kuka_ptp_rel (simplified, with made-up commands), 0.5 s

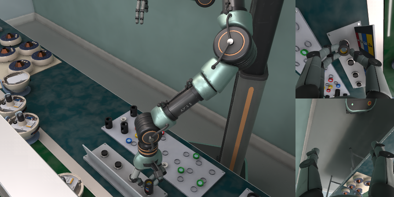R joints 6 0 109 0 -115 -90, 432 -237 266, 0 0 -100, 0 100 0, 126, tips 0 -75 146, 12 74 147, -12 74 147. L joints -25 48 65 62 -50 -168, 207 598 57, 0 0 -100, 80 59 0, 21, tips 0 19 145, 12 -21 146, -12 -17 146. Torso joints 931. Base. Camera 61 1229 893, 18 -77 -61, -97 -23 1

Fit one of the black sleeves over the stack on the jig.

R: PTP_REL {A1 -0.03, A2 -0.09, A3 0.06, A4 -0.13, A5 -0.03, A6 -0.04}
L: PTP_REL {A1 -0.50, A2 0.46, A3 -0.43, A4 1.30, A5 0.59, A6 4.24}
L: GRIP(24.5)
L: SET_thumb({thumb_x 0.0, thumb_y 11.3, thumb_z 2.9})
L: SET_index({index_x 0.0, index_y -13.4, index_z 3.2})
L: SET_middle({middle_x 0.0, middle_y -6.3, middle_z 0.9})
